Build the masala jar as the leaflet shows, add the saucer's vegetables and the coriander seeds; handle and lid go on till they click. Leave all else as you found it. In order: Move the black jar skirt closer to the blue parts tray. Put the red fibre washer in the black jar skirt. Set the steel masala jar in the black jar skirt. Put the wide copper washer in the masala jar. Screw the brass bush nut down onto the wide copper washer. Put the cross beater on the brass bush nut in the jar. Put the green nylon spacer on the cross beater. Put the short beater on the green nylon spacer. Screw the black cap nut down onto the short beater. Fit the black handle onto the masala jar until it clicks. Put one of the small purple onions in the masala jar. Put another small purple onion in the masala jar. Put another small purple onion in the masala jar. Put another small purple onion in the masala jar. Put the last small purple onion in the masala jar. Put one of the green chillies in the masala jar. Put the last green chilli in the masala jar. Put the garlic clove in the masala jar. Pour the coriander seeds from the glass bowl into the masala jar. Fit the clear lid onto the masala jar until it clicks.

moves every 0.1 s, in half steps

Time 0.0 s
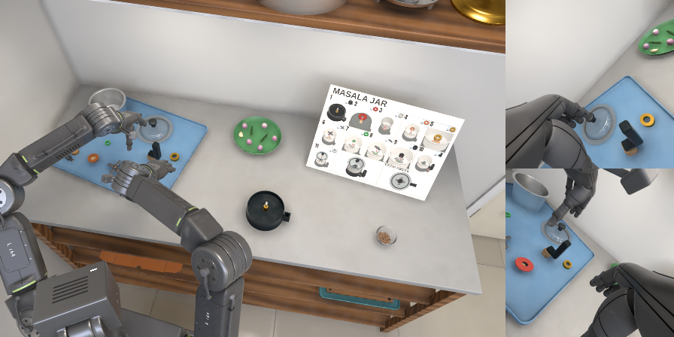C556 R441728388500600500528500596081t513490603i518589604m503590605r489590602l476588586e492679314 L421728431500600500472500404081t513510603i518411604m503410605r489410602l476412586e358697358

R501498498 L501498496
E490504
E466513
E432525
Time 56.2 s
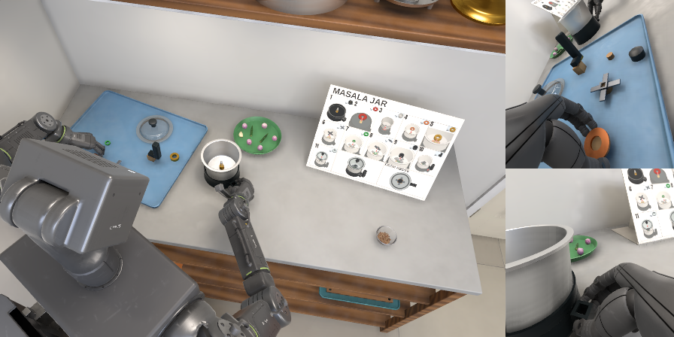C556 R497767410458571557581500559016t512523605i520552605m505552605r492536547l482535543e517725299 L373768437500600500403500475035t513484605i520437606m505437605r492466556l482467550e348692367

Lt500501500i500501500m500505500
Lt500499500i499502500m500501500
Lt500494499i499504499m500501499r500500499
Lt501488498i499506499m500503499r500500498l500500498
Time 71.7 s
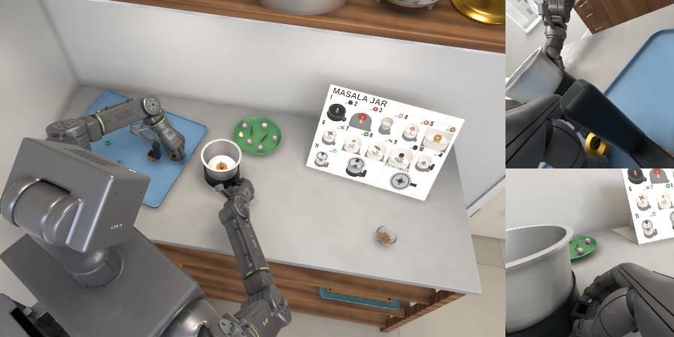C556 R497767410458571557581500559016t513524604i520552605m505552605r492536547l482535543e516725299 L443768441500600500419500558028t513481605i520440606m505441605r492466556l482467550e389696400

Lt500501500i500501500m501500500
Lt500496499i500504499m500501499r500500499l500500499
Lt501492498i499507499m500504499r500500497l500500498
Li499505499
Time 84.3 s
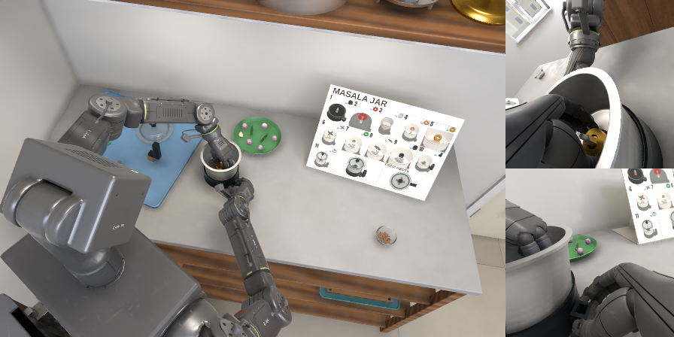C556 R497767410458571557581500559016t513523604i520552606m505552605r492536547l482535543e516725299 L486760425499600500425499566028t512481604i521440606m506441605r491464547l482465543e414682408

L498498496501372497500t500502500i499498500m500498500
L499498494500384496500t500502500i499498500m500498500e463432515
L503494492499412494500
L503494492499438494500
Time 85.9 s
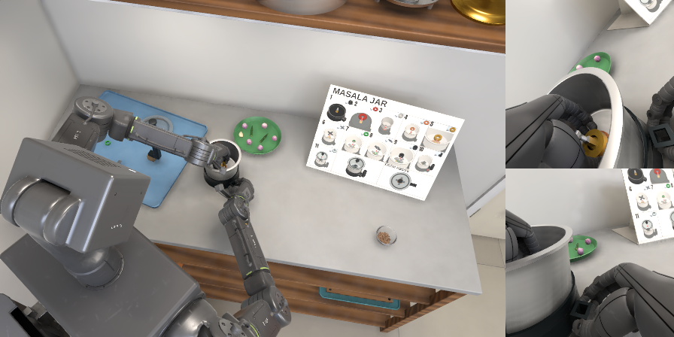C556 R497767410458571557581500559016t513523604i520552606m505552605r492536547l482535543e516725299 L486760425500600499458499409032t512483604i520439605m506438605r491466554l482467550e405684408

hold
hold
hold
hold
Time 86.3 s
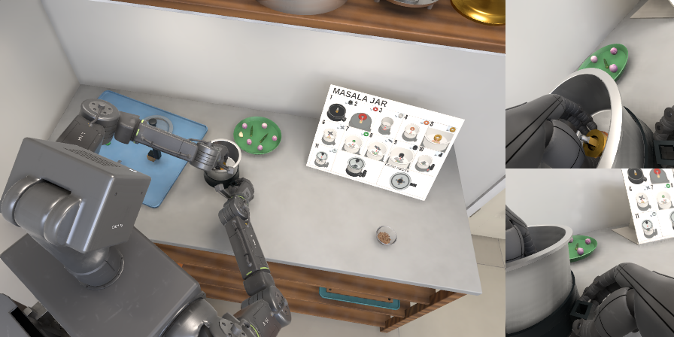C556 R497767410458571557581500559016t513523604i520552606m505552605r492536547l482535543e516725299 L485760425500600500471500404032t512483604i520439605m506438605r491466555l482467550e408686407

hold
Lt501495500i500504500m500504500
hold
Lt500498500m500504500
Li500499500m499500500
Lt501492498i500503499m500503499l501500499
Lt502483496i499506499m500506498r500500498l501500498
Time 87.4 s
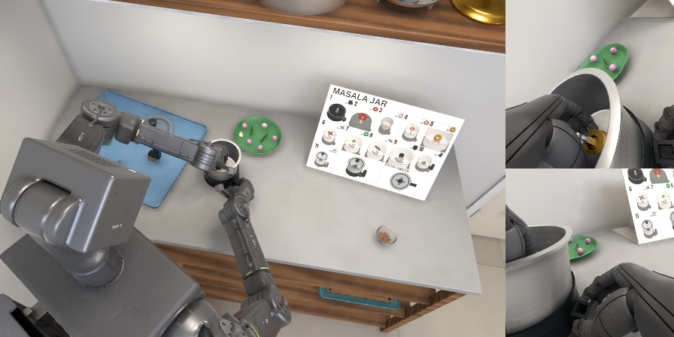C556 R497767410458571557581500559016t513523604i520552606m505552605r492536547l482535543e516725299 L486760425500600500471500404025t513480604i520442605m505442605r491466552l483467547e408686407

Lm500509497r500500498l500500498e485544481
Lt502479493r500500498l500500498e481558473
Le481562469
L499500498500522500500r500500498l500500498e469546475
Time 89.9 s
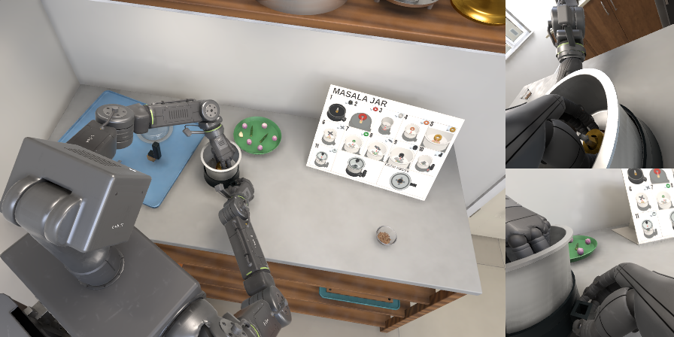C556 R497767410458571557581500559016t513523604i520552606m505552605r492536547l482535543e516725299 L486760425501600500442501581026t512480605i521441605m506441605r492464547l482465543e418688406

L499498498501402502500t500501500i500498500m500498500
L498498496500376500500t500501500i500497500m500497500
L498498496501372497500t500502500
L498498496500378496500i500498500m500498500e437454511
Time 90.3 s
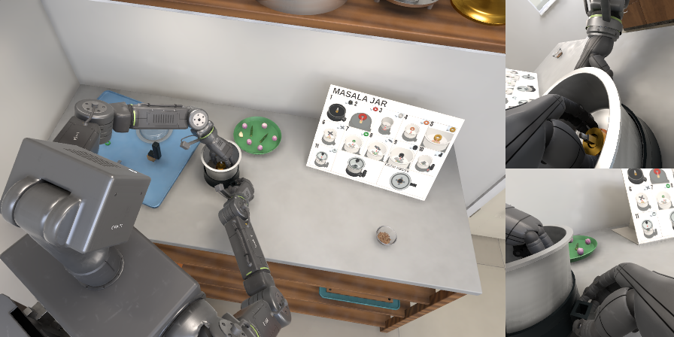C556 R497767410458571557581500559016t513523604i520552606m505552605r492536547l482535543e516725299 L485760425498600501407498536031t512482605i521438606m506438605r492464547l482465543e404685407

L500498496500388496500m500498500e463456510
L503496492499398494500
L504496489497402495500m500501500
L502496490500388496500m500502500
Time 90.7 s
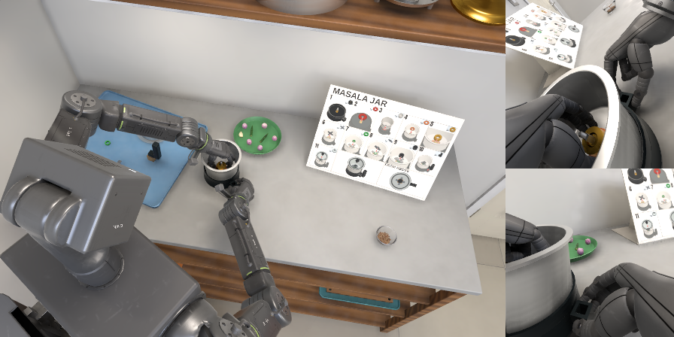C556 R497767410458571557581500559016t513523604i520552606m505552605r492536547l482535543e516725299 L485760425498600500402498478034t512483605i521437606m506437605r492464547l482465543e398680408

L503494497503368497500i500501500
L503494503505348497500i500501500
L503494505507344497500m499503500e555570477
L502494504505380497500m499503500
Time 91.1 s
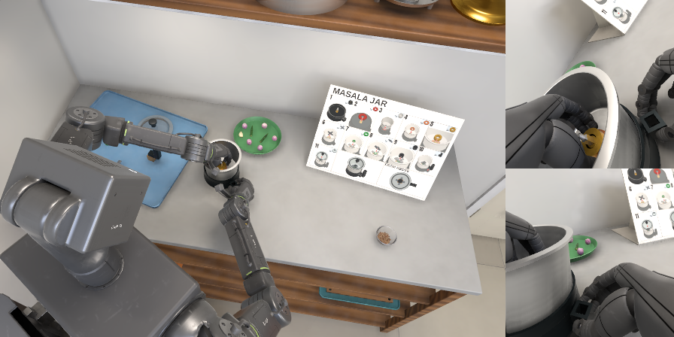C556 R497767410458571557581500559016t513523604i520552606m505552605r492536547l482535543e516725299 L486760425499600498443498418033t512483605i521437606m506438605r492464547l482465543e400691404

L500494500505428497500t500501500m500501500r500500501l500500501
Li499501500r500501503l500501503
Rt501519494 Lm500499500l500501502
hold
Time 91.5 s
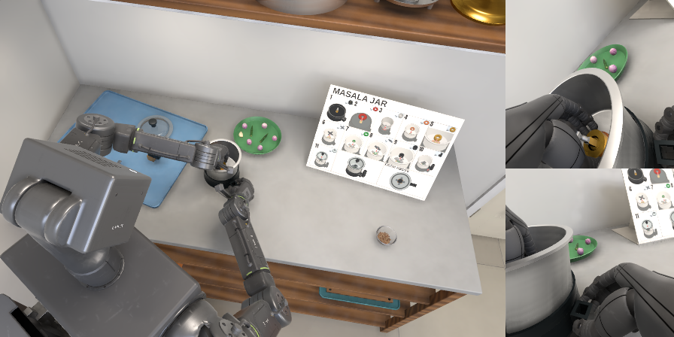C556 R497767410458571557581500559016t513523604i520552606m505552605r492536547l482535543e516725299 L486760425500600500470500404032t512484605i520438606m505439605r492465549l481466545e405694403

Lt501500500r500501504l501502503
Lt501497500i500503500m500502500r500501506l501501505
Lt500494500i500506500m500505500
Lt500494500
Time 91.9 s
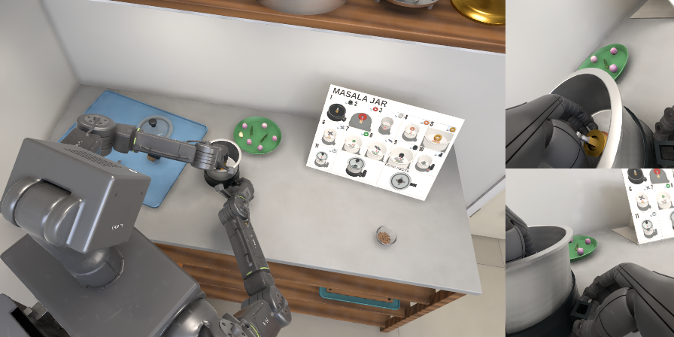C556 R497767410458571557581500559016t512523604i520552606m505552605r492536547l482535543e516725299 L486760425500600500471500404031t513483605i520440606m505440605r492467554l482467548e405694403

Lt500499500m500505500
Lt501495499m500501500
Lt501486497i499507498m500505498r500500498l500500499
Lt502478494i499511497m500508497l500500498
Lt502477493i498512496m500509496r500500497l501500498
L501498497500504500500t502477492i498513496m500510496l501500498
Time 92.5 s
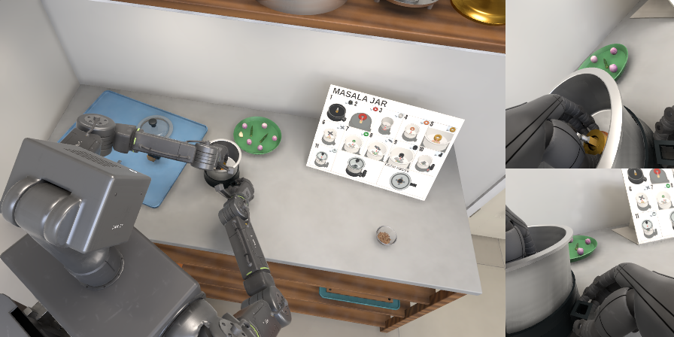C556 R497767410458571557581500559016t512523604i520552606m505552605r492536547l482535543e516725299 L486760425500600500471500404025t512480605i521442606m505443605r492466553l482467548e405694403

L501498497500544500500t502477493r500500498l501500498
L501498497498592501500r500500498
L500498496498632501500r500500498l500500498e447444518
L499500494498648501500
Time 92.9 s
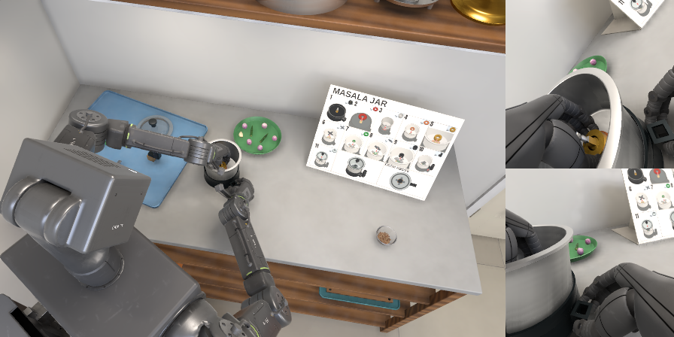C556 R497767410458571557581500559016t512523604i520552606m505552605r492536547l482535543e516725299 L486760425499600499438499422025t512480605i520443605m505443605r492467551l483467546e400690405

L497498495499638498500t503477493r500500498l500500498e491418528
L498498496500616496500
L498498501500598496500
L499498503500588496500t505478494r500499498l500499499
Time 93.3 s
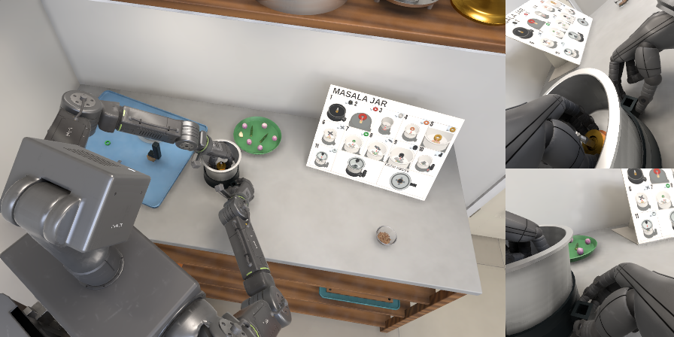C556 R497767410458571557581500559016t512523604i520552606m505552605r492536547l482535543e516725299 L486760424498600500402498480025t511479604i520442605m505442605r492467549l482467544e399679409

L499498503501594497500e529512500
L500496500499604498500
L501498497498618496500
L500498496497634497500t498479493i498515496r499499499l500499499
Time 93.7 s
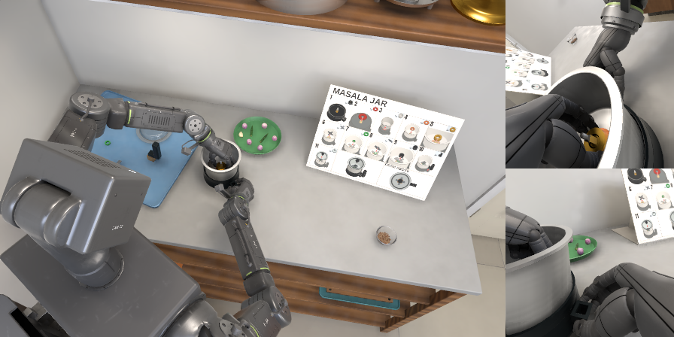C556 R497767410458571557581500559016t512523604i520552606m505552605r492536547l482535543e516725299 L485760425498600501406498533025t516479605i520441606m505442605r492466548l482466543e405682408

L500498496497634497500e619532485
L499496494497598497500
L499496494497556497500
Lt499480494r500499500
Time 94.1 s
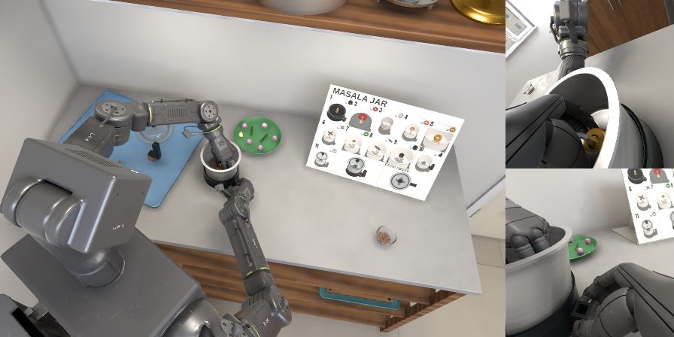C556 R497767410458571557581500559016t512523604i520552606m505552605r492536547l482535543e516725299 L486760425500600500440500580025t514479605i520441606m505442605r491465547l482465543e418686407

L498496496t499485496i498511498m500508498
hold
hold
L499498498501496502500t500490497i499507498m500505498
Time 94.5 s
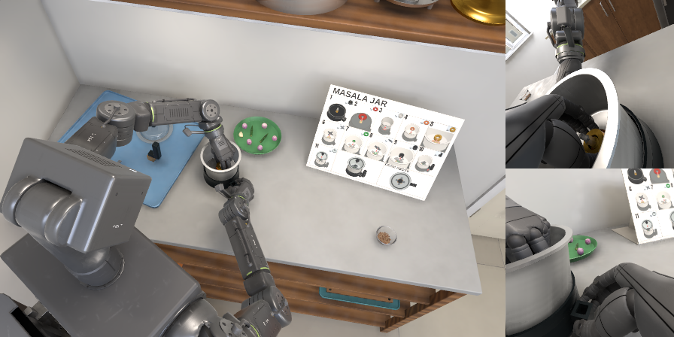C556 R497767410458571557581500559016t512523604i520552606m505552605r492536547l482535543e516725299 L486760425501600499442501582025t513479605i520441606m505442605r492464547l482465543e419686406

L499498498501486502500t500498499i500502499m500501499
Rt503518494i498490496m500492497 L499498498501444502500t500501500i500499500m500499500
L499498498503402501500t500501500i500499500m500499500e410482510
L499498498502376499500t500502500i500498500m500498500
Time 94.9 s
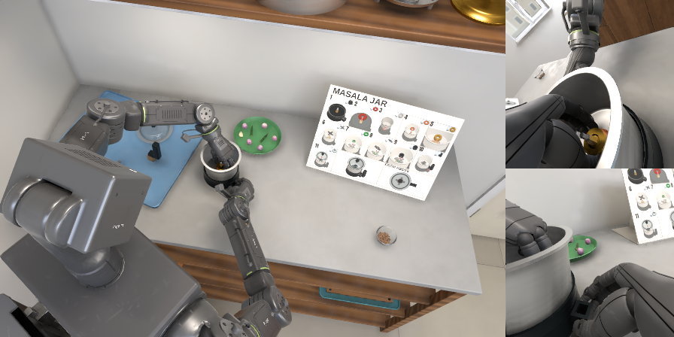C556 R497767410458571557581500559016t513523604i520552605m505552605r492536547l482535543e516725299 L486760425499600501420498560029t513481605i520439606m506440605r492464547l482465543e413685407

L498498496501368497500t501502500i500498500m500497500e418454513
L500498496500378496500t500503500i500497499m500496500e455436516
L501498493497398495500
L502496490497416495500m500499501e492452510
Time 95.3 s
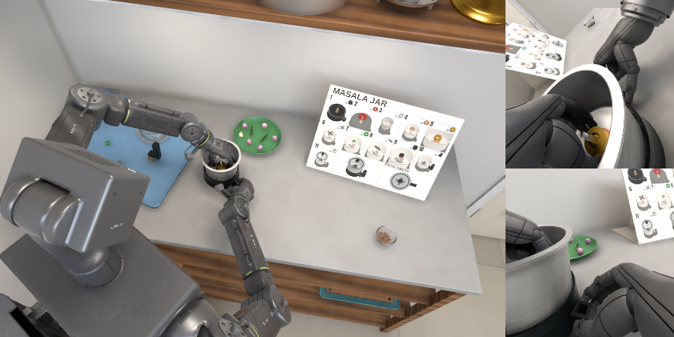C556 R497767410458571557581500559016t513523604i520552605m505552605r492536547l482535543e516724299 L485760426498600501400498505034t513484605i521436605m506437605r492464547l482465543e403676410

L499494489497428495500i499500500m500501500r500500501l500501502
L500496491498430496500i499502500r500503503
L501498493501412497500t500499500r500502505l500502505
L502496499502382499500i500502500r500501503l500500503
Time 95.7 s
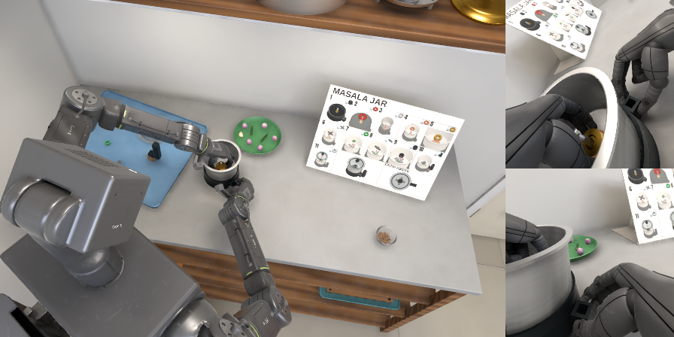C556 R497767410458571557581500559016t513523604i520552605m505552605r492536547l482535543e517725299 L485760424498600499409498459034t513484605i520437605m506437605r492467551l482467546e400677409

L503494503504358498500r500500502l500500502e517574479
L503494505505344497500m499501500r500500502l500500501
L502494504507372497500l500500501
L501496497505420497500m500501500
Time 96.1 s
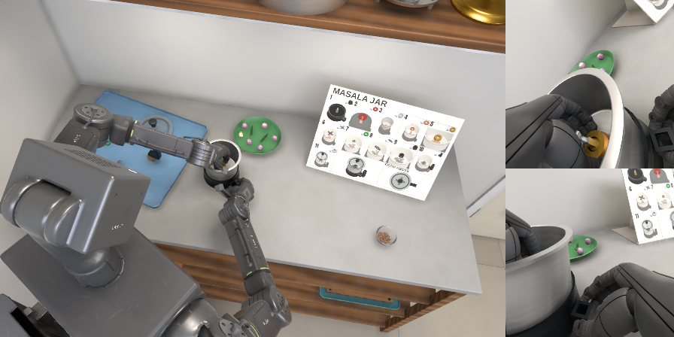C556 R497767410458571557581500559016t513523604i520552605m505552605r492536547l482535543e517725299 L486760425500600499461499408033t513484605i520438605m505438605r492466553l481467548e404688406

Lr500500502l501500501
L498498496503486501500l501500501
hold
Lr500500501l500500501
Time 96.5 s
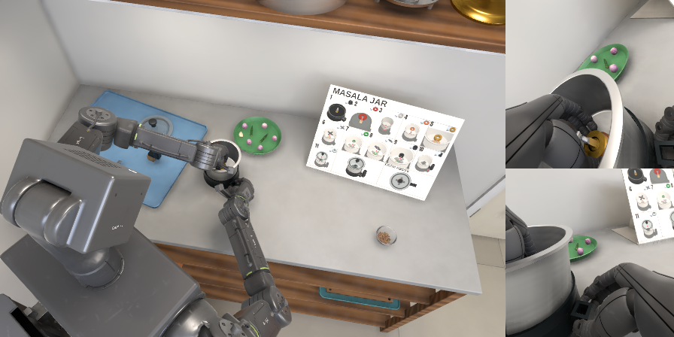C556 R497767410458571557581500559016t513523604i520552605m505552605r492536547l482535543e516725299 L485760425500600500471500404033t513484605i520438605m506439605r492466555l482467549e406690405

hold
Lt500498500i500501500m500501500l500501501
Lt500494500i500505500m500504500
Lm500504500
Lt500499500i500505500m500504500
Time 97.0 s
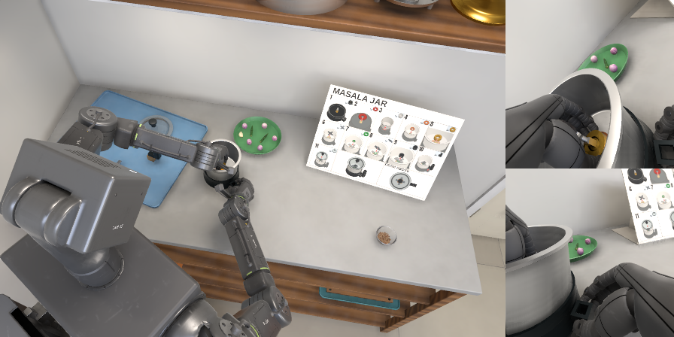C556 R497767410458571557581500559016t513523604i520552605m505552605r492536547l482535543e516725299 L486760425500600500471500404028t513483605i520442605m506442605r492467555l482467550e406690405

Li501500500m500505500
Lt500492498i500503499m500502499
Lt501482496i499506498m500505498r500499498l500499498
Lt502475493i498510498m499507497r500500497l501500498
L501498497500502500500i498509498m499509497
L502498499500536500500i499510498r500500498l501499498
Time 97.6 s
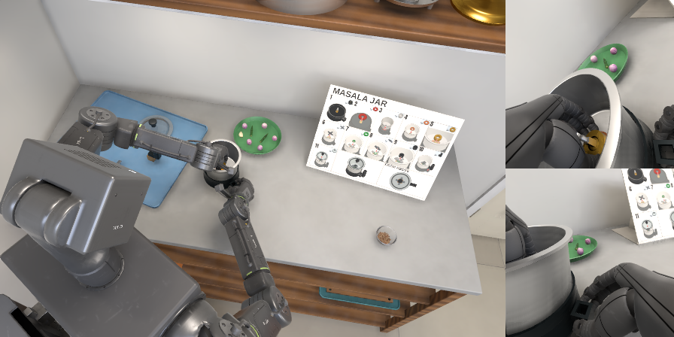C556 R497767410458571557581500559016t513523604i520552605m505552605r492536547l482535543e516725299 L486760425500600500471500404025t512480605i520443605m505443605r492466553l482467548e406690405

L500498500500584500500i499510497r500500498l501500498e458464510
L499498498498626501500r500500498
L498500496498650501500r500500498l500500498
L498500496499640498500e488420523
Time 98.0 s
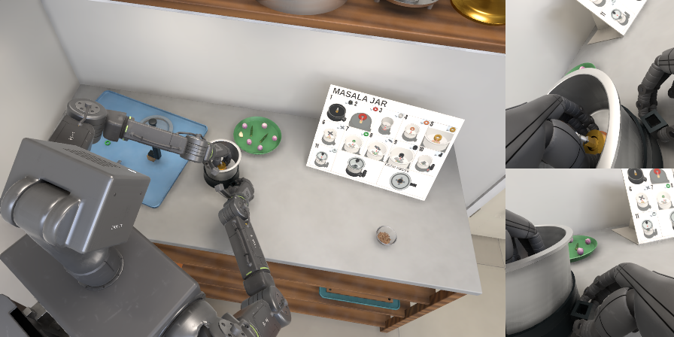C556 R497767410458571557581500559016t513523604i520552605m505552605r492536547l482535543e516725299 L486760425498600499425498434024t513480605i520443605m504443605r492466551l483467546e400684407

L499498498500614496500r500500498l500500498
L500498500500590496500e528436518
L499498503501574497500
L499498503501572497500r500499499l500499499
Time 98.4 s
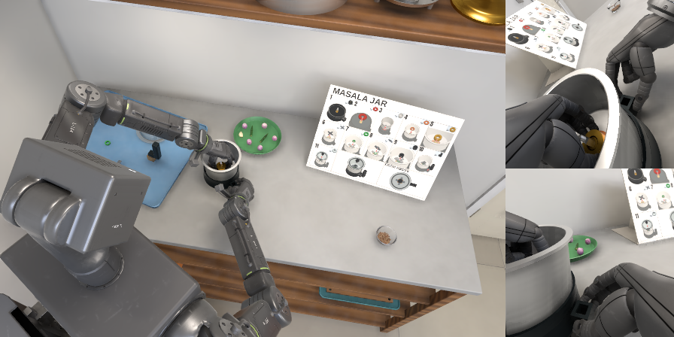C556 R497767410458571557581500559016t513523604i520551605m505552605r492536547l482535543e517725299 L485760425499600500401498486024t512479605i520442605m504442605r492467549l482467544e403673410

L501498502501584497500
L500498500498600496500
L501498497497618497500t499479493i498512497r499499499l500499499e552558485
L501498497497636497500
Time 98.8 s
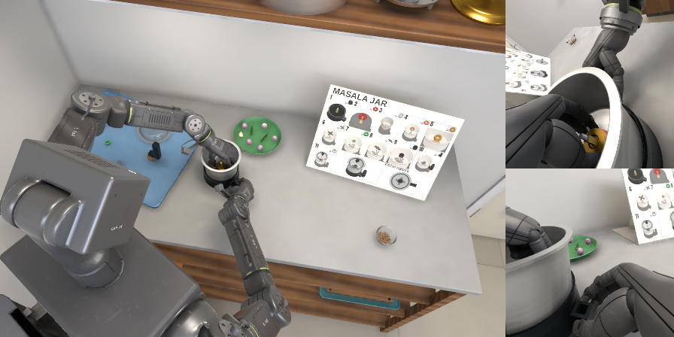C556 R497767410459571557581500559016t513523604i520552605m505552605r492536547l482535543e516725299 L485760425498600501406498534024t515479605i520441605m505443605r492466548l482466543e405681409

L502496495497632497500
L502496495496596495500t497480494r500499499
hold
hold
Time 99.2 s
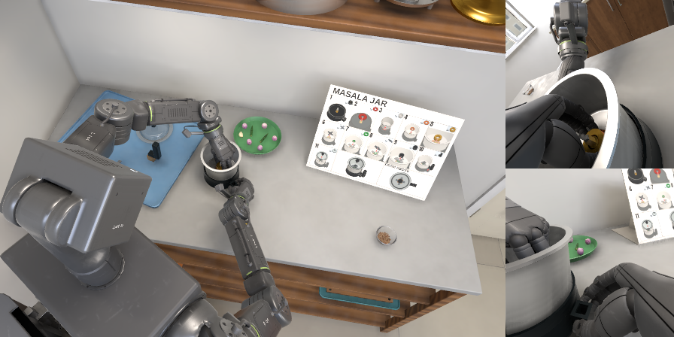C556 R497767410458571557581500559016t513523604i520551605m505552605r492536547l482535543e516725299 L486760425500600500440501580024t513479605i520442605m504442605r491464547l482465542e419685407

hold
hold
hold
L501498497501496502500t500487497i499507499m501506498
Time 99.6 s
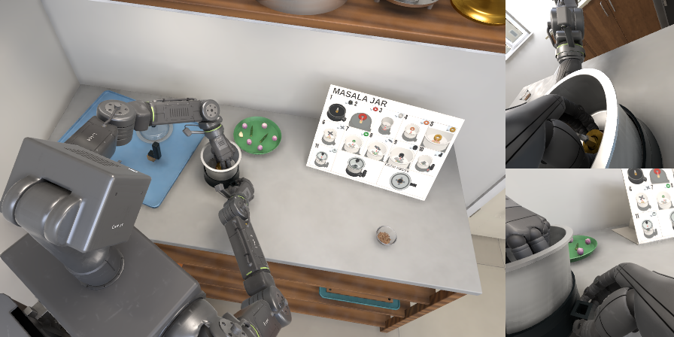C556 R497767410458571557581500559016t513523604i520552605m505552605r492536547l482535543e516725299 L486760425501600499442501582025t512479605i520442605m504442605r492464547l482465542e420686407

L501498497503486501500t500498500i500501500m500501500
L499498498503444501500t500501500i500499500m500499500e448486511
L499498498502402499500t500501500i500498500m499498500
L497498497500378500500t500501500i500498500m500498500
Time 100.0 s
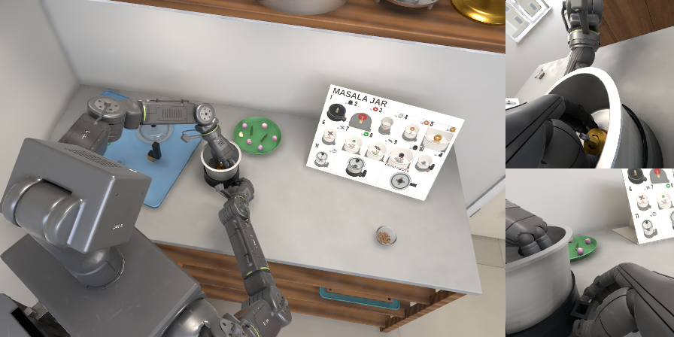C556 R497767410458571557581500559016t513523604i520552605m505552605r492536547l482535543e516725299 L486760425499600501420498559029t512481605i520439606m504440605r492464547l482465542e413684408

L496498495499374498500t500502500i500498500m500497500e420454513
L497496495500384496500t500503500i499498500
L501496493500402496500m500498500
L500494491499422494500i499499499
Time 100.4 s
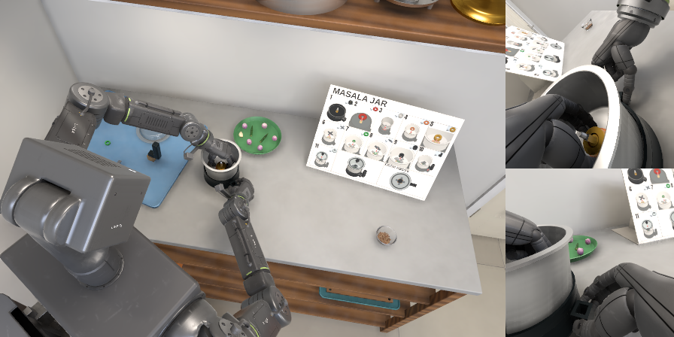C556 R497767410458571557581500559016t513523604i520552605m505552605r492536547l482535543e516725299 L485760426498600502400498502034t512484605i520437606m505438605r492464547l482465542e404675410

L500494491497434495500m500501500
L499496489497440497500i500501500r500500501l500500501
L501496493499438498500m500501500r500500503l501502502
L501498497500416500500t501500500r500501503l500501504
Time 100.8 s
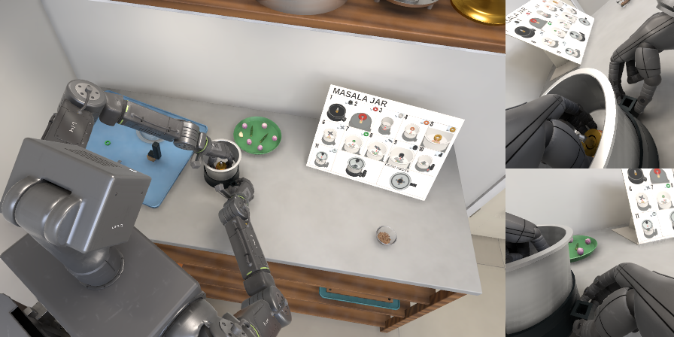C556 R497767410458571557581500559016t513523604i520552605m505552605r492536547l482535543e516725299 L485760424499600499405499469034t512484605i520437605m505438605r492465549l482466544e402673410

L501498502502384499500
L500496504504358498500r500500502l500500503e517576479
L500496504505346497500r500500502
L499494503505378497500i500501500m501502500
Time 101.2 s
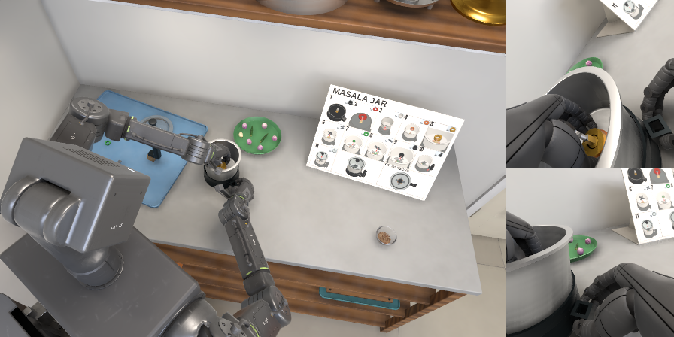C556 R497767410458571557581500559016t513523604i520552605m505552605r492536547l482535543e516725299 L485760425500600498450498414034t513484605i520438606m505438605r492465551l482467547e402684407

L499496498505424497500m501501500r500500502l500500501
Lt500499500l500500501
Lr500500502l500500501
L499498498501496502500l500500501
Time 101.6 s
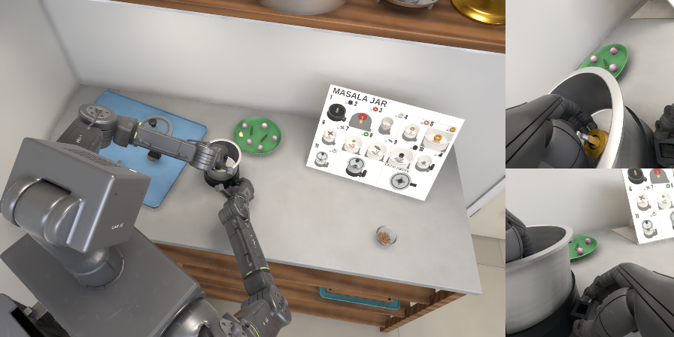C556 R497767410458571557581500559016t513523604i520552605m505552605r492536547l482535543e516725299 L485760425501600500471500404032t513483605i520439606m506439605r492465553l482467548e406689406

hold
Lr500500501l501500501
Lt500497500i500502500m500502500r500501502l501501501
L500498496t500494500i500506500m500505500
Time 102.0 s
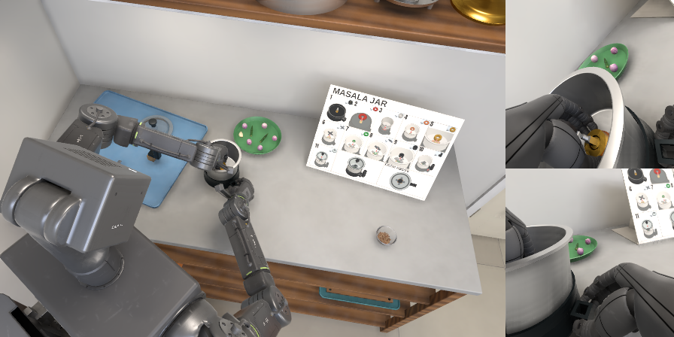C556 R497767410458571557581500559016t513523604i520552605m505552605r492536547l482535543e516725299 L485760425500600500471500404030t513482605i520440606m506440605r492466555l482467550e407689406

Lt500494500m500505500
Lt500499500i500501500m500506500
Lt500494499i500504499m500502499
Lt501486496i499508498m499505497r500500498l500499499
Lt502478493i499512497m499509496l500500498
Lt502476492i498513496m499510496r500500497l501500498
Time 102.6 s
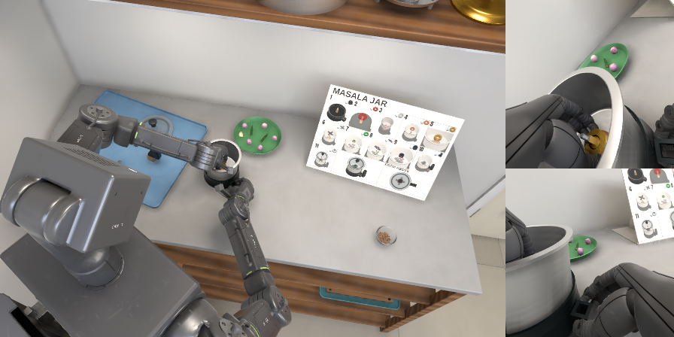C556 R497767410458571557581500559016t513523604i520552605m505552605r492536547l482535543e516725299 L485760425500600500471500404025t512480605i520441606m505443605r492466554l482467549e407689406

L501498497500504500500l501500498
Rt501519494i498491497m500491496 L501498497500540500500t503478493r500500498l501500498e481482507
L501498497500588500500r500500498l500500498
L501498497500630500500r500500498l500500498
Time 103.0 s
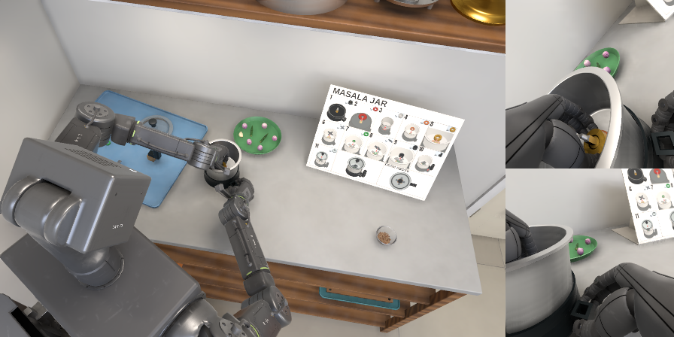C556 R497767410458571557581500559016t512523604i519552605m505552605r492536547l482535543e516725299 L485760425500600500455500411024t512479605i519441605m504443605r492466552l483467546e404687407

L499500494498650501500e467428519
L498498496499634498500r500500498l500500498
L500498496500604496500
L498498496500578496500
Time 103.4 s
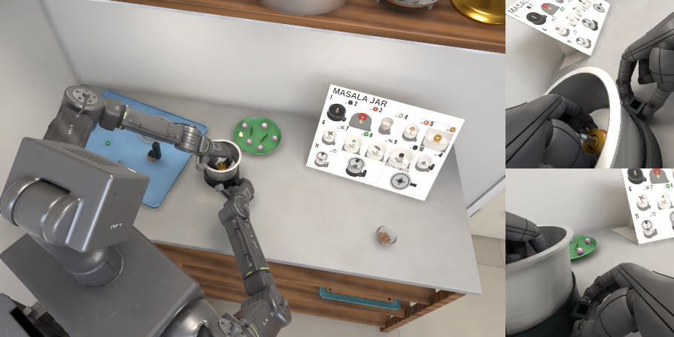C556 R497767410458571557581500559016t512523604i519552605m505552605r492536547l482535543e517725299 L485760425499600500407499465024t511479604i519441605m504443605r492466550l482467544e401676410

L499498498501562497500m501510497r500499498l500499499e536452512
L500496500502558499500
L501496502502560499500e494542492
L500498500500582500500
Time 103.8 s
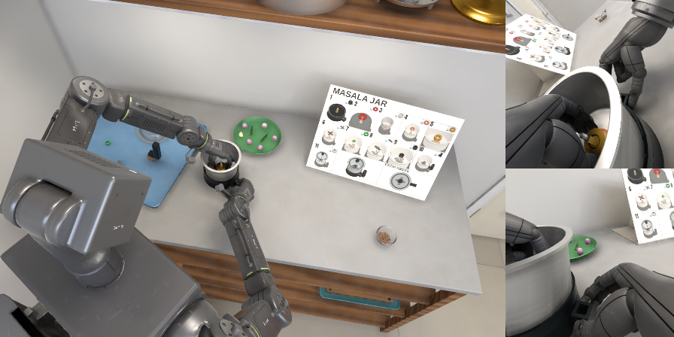C556 R497767410458571557581500559016t512523604i519552605m505552605r492536547l482535543e517725299 L485760425499600501400499497024t513479605i520441605m505443605r492466548l482466543e404672411

L499498498499604498500
L498498496497628497500t500478493r499499499l500499499
L500498496497644497500
L499496494497626497500e609530483
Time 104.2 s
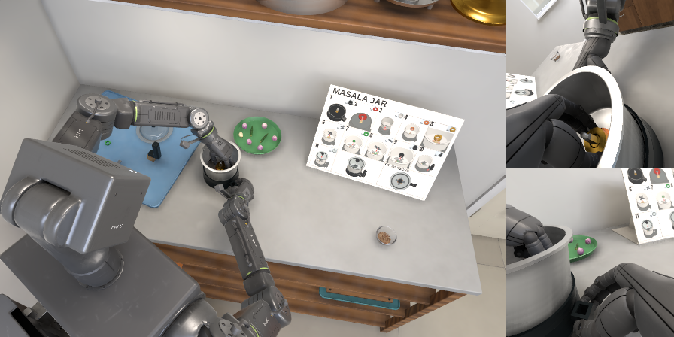C556 R497767410458571557581500559016t512523604i519552605m505552605r492536547l482535543e516725299 L485760425499600501417499556024t514479605i520441605m505443605r491465547l482465543e410683408

L499496494497582497500
Rt503518495 L497496495
L497496495500514500500
hold
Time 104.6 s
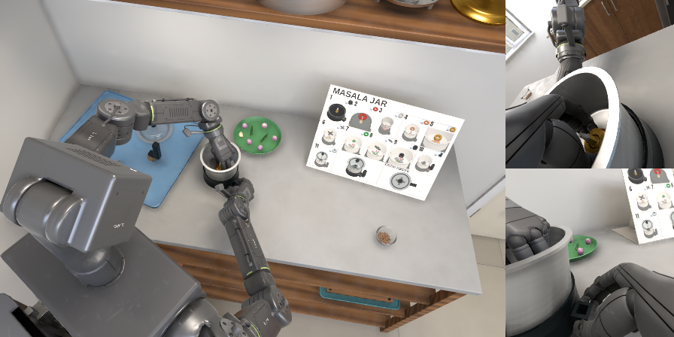C556 R497767410458571557581500559016t512523604i519551605m505552605r492536547l482535543e516725299 L485760425501600499442501581024t512479605i520441605m505443605r491465547l482465542e419685407

Rt503519494i499492498 L498496496
Lt501480494m500509497r500499500
L498496496501498502500t500490498i500506499m500504499
L498496496501494502500t500501500i500499500m500500501r500501500
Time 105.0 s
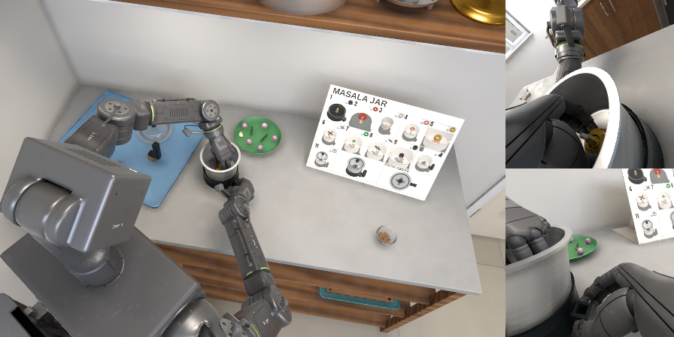C556 R497767410458571557581500559016t512523604i519551606m505552605r492536547l482535543e516725299 L485760425500600500442501581025t512479605i520441605m505443605r491464547l482465542e419685407

L499498498501462502500m500499500r500501500
L499498498503418501500t500501500i500498500m500498500e424484511
L499498498502384499500t500501500i500498500m500498500
L499498498501372497500t501502500i500497500m500497500
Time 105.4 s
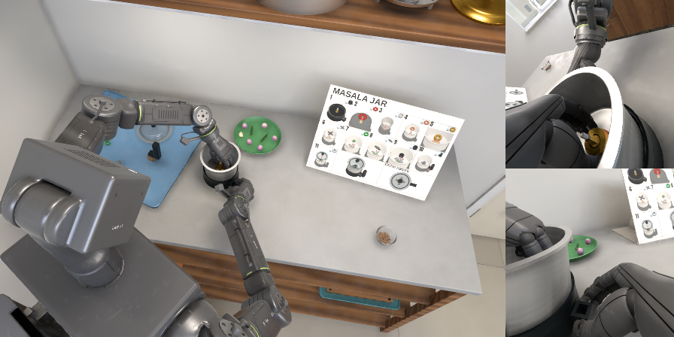C556 R497767410458571557581500559016t512523604i520552606m505552605r492536547l482535543e516725299 L485760425498600501414498551030t512481605i520438606m505440605r491465547l482465542e410683408

L499498498500376496500e442444513
L503498497500394496500
L504494494499414494500
L502494490497430495500t500501500i500501500r500500501l500500501
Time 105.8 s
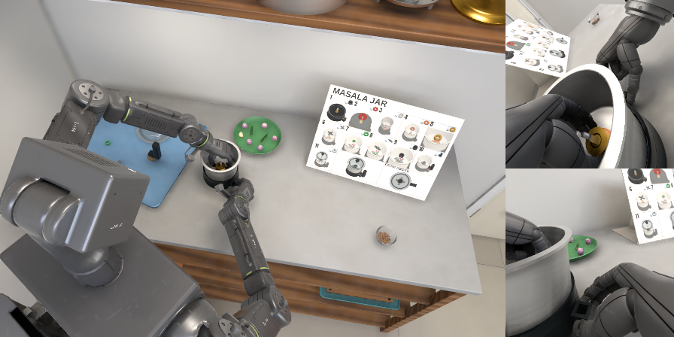C556 R497767410458571557581500559016t512523604i520552606m505552605r492536547l482535543e516724299 L485760426498600502400499495033t513483605i520436606m505438605r491465547l482465542e404673410

L502496490496438495500i500502500r500501505l500501502
L501496493498440496500
L502498495499424498500l501501505
L501496502502394499500
